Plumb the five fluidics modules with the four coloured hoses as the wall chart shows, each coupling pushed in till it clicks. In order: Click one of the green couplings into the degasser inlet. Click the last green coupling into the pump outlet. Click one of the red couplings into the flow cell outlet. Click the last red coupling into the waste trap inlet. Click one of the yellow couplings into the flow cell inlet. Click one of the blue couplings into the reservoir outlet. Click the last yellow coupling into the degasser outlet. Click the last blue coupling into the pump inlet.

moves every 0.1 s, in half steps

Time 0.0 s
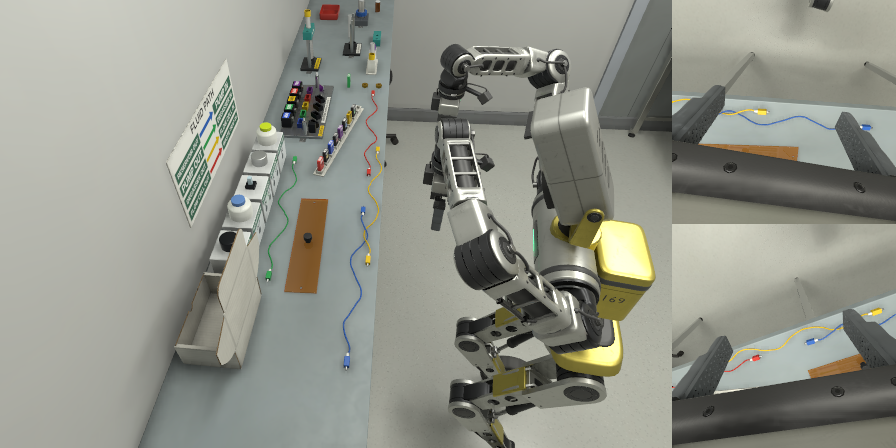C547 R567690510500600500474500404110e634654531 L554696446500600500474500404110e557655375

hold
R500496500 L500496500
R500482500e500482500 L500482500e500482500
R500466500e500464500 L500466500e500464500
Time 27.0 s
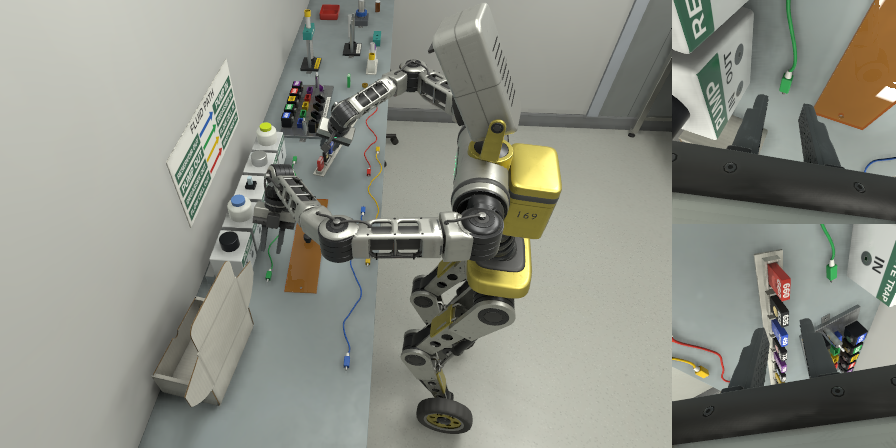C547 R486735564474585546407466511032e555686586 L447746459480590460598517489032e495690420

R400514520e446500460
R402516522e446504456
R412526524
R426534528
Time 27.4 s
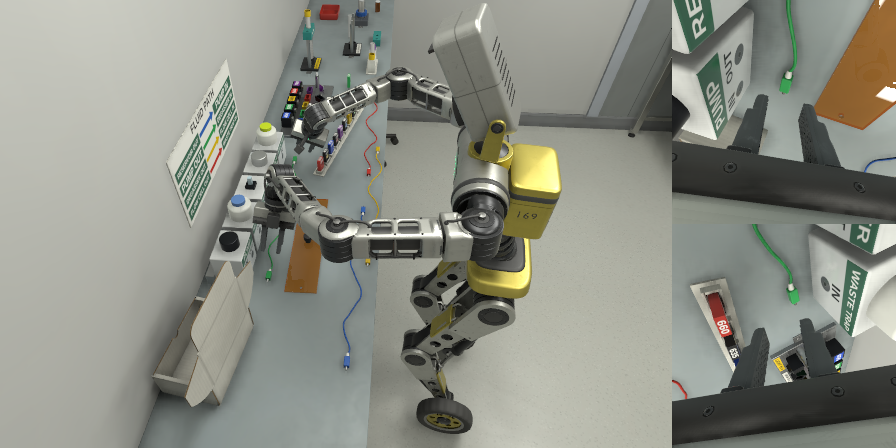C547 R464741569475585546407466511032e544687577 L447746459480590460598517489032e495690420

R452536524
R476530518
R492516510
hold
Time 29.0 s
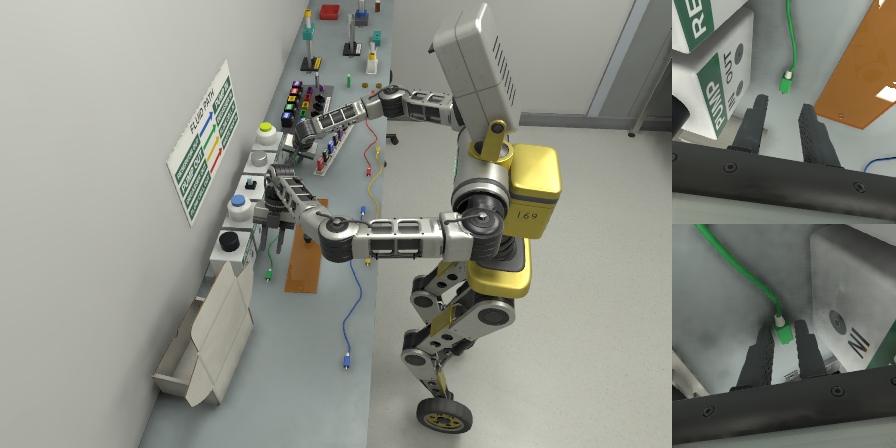C547 R455762581472585545406465508022e539698570 L447746459480590460598517489032e495690420

R500500500500500500497
hold
R500500500500500500481
hold
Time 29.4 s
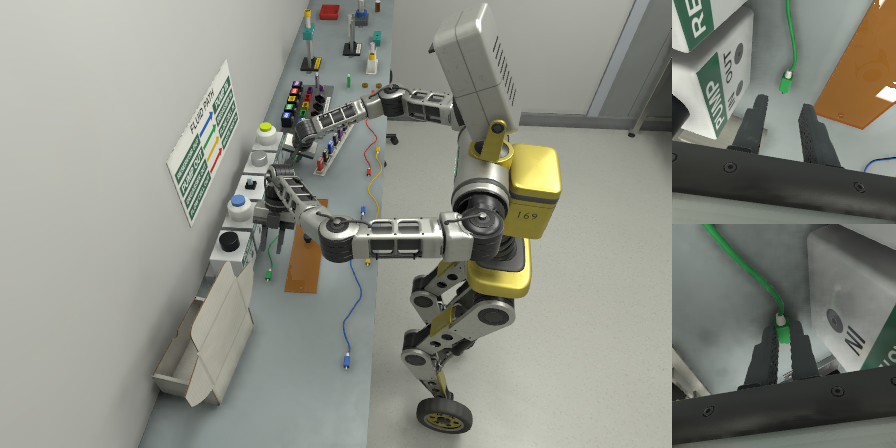C547 R455761581472585545407465508013e539698570 L447746459480590460598517489032e495690420

hold
R500506502
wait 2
R504492502
R512474500
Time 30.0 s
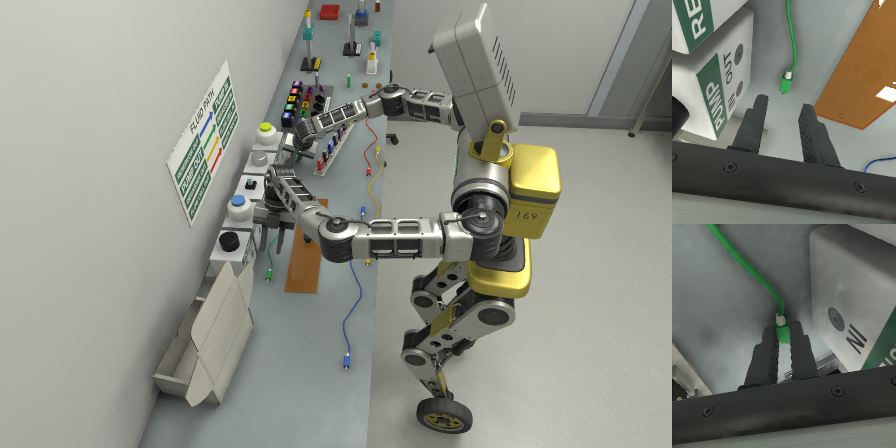C547 R456760581472585545406466508013e539697571 L447746459481590460598517489032e495690420

R522442498
R534420492500496500500
R534424484498484496500
R528442476498472494500e530464532
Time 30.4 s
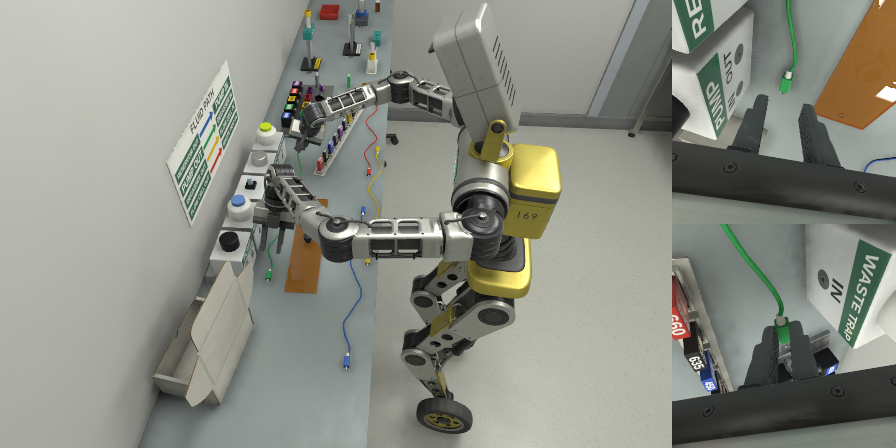C547 R462745579470586542406467500013e546691579 L447746459481590460598517489032e495690420

R520460472500466492500
R514470470500464490500
R508478472500464490500
R506480472500462492500
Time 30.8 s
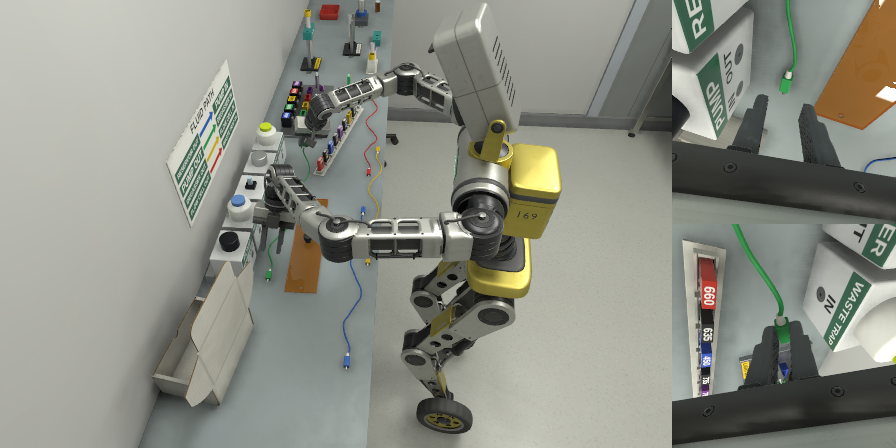C547 R465739572465588533407473475013e550686583 L447746459481590460598517489032e495690420

R504482472502462492500
R500480470502464492500
R496482470502464492500
R494484470502464492500
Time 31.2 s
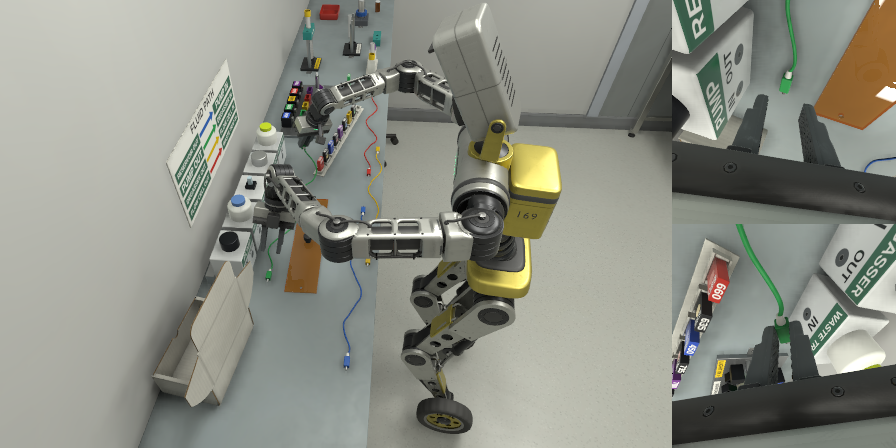C547 R465735566462589525416479449013e551685584 L447746459481590460598517489032e495690420

R492484470504464492500
R490484470504464494500e494486494 Le500498500
R490486470504464494500
R488490472506464494500
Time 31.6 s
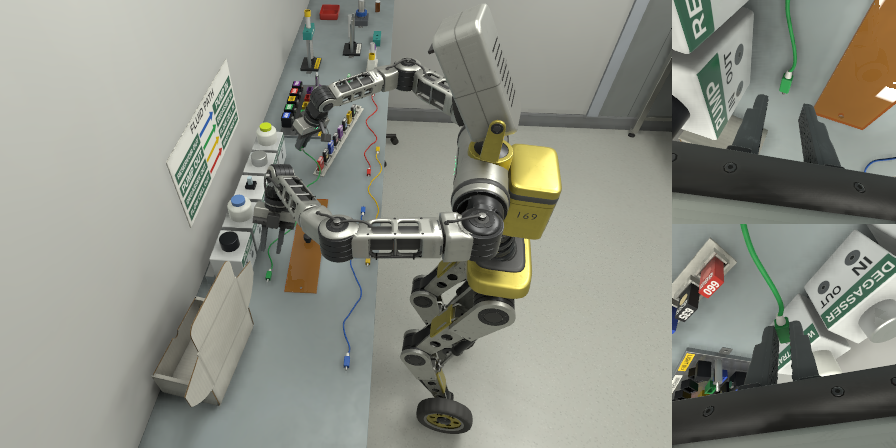C547 R463732560461591517432485428013e550682582 L447746460480590460598517489032e495690420

R486494472506464494500
R486498470506462494500
R486500470506462494500
R484502472506464496500
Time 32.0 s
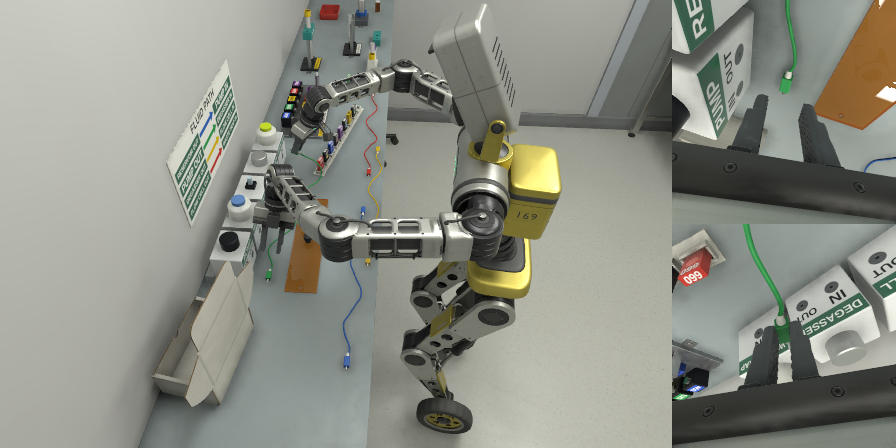C547 R460731553461592511454491411013e547682580 L447746460480590460598517489032e495690420

R482504472506464496500
R482504470508464496500
R482506470508464498500
R484508474506468498500e486500486
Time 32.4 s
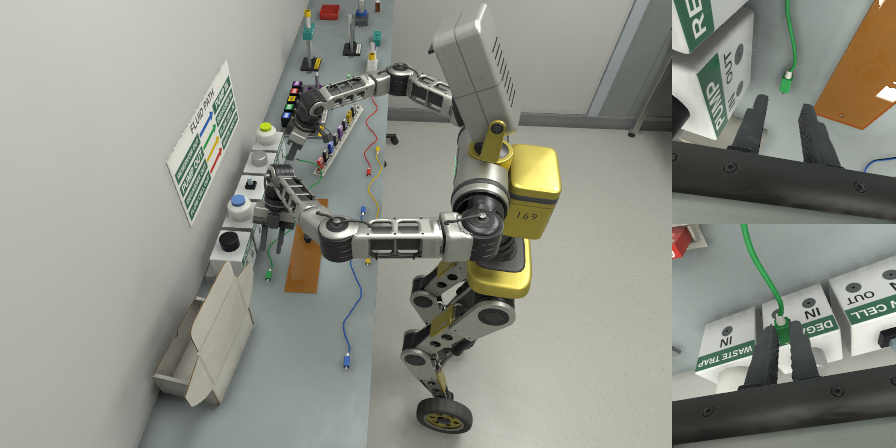C547 R456732547461592505479497402013e543683576 L447746459481590460598517489032e495690420

R488506482504476498500e492496490
R492504488504484500500
R496502494502492500500
hold
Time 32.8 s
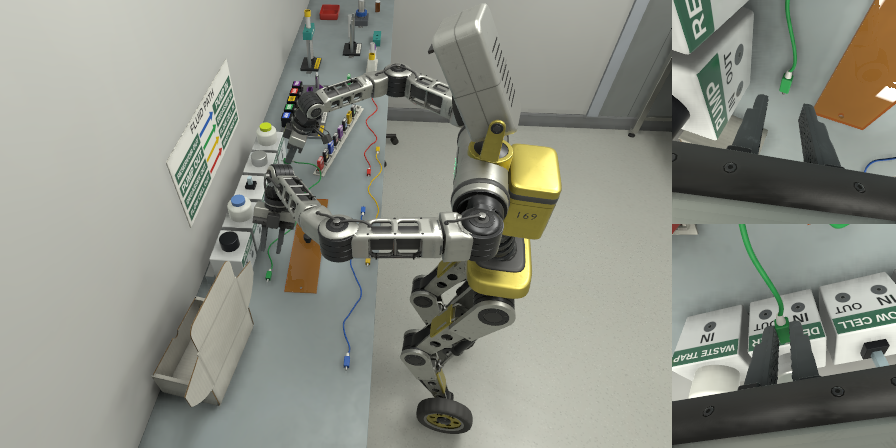C547 R455733545461592503490499401013e541683574 L447746459480590460598517489032e495690420

hold
hold
R498514498
R496530494
R494554488
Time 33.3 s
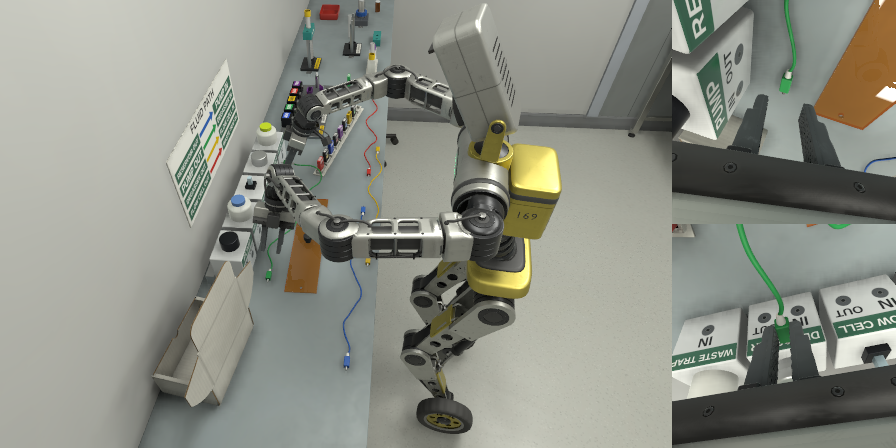C547 R455736544461592503489499401013e541684574 L447746459480590460598517489032e495690420

R490570484
R486574482498500498500
R484566484
R480542490
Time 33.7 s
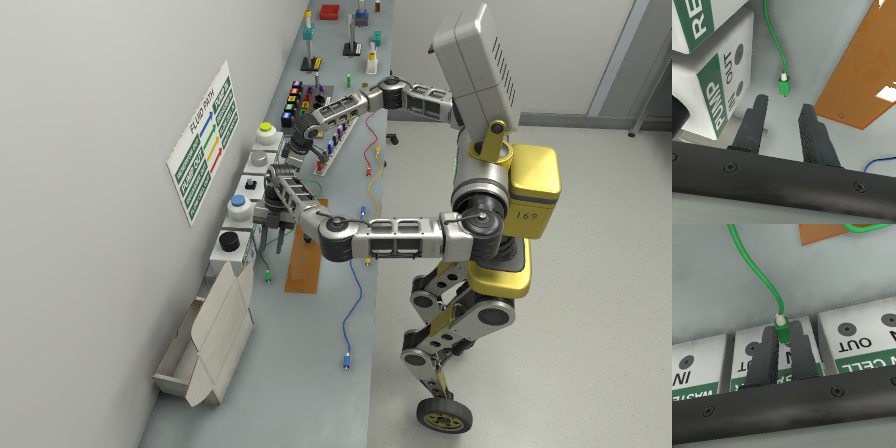C547 R452751541462593502489498401013e538692570 L447746459481590460598517489032e495690420

R476516498
R474502502500500502500
R476500504
R474500504500500504500
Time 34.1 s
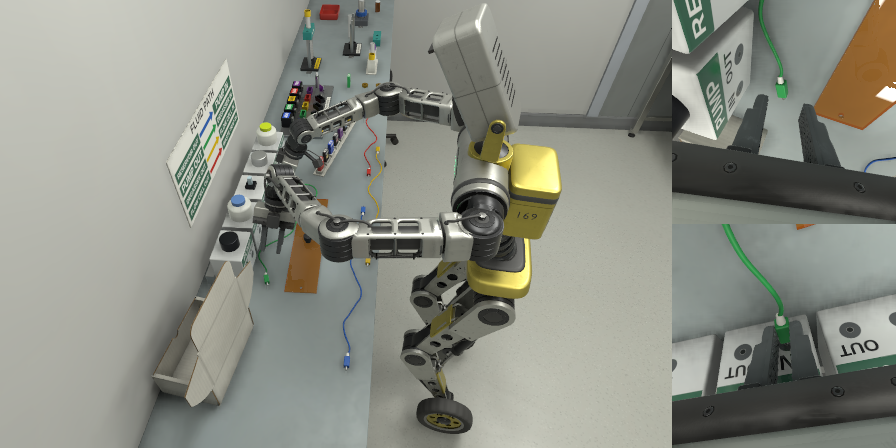C547 R447753540462592502489498401013e535693565 L447746459480590460598517489032e495690420

R470502504500500506500e488498482
R464502506502500508500
R458502508502500512500
hold
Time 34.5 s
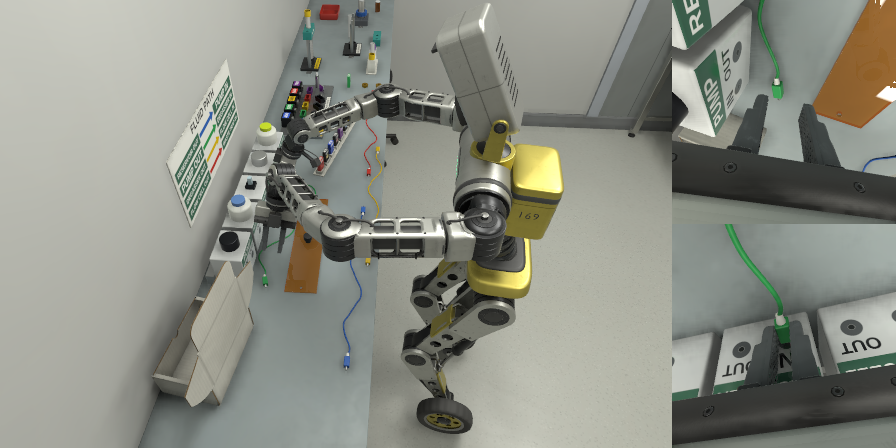C547 R446753541463593503489499401013e533693562 L448745459480589460598517489032e495690420

R464502506
hold
hold
R478500504500500508500
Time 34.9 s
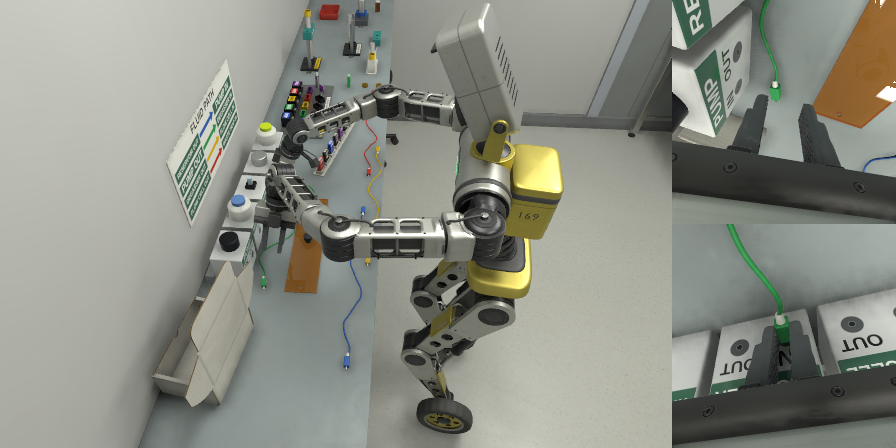C547 R445753541462593503489499401013e533693562 L448745459480589460598517489032e495690420

R486500502500500506500
R494500500500500504500
R500498500
R504498498500500502500
